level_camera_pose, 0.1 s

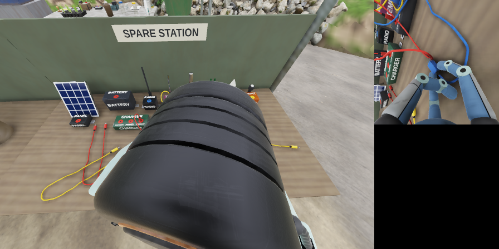R -162 565 202, 6 69 72, -6 72 -69, 22, tips 0 28 101, 13 2 146, -15 -1 145. Base. Head -3 54. Camera 581, 0 81 58, 100 0 0
R459641301506569572494572431022t500500500i500500500m500500500 B500500500 E500500

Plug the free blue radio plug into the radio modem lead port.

R457638301506569572494572431007i481497490m519500492 E500499
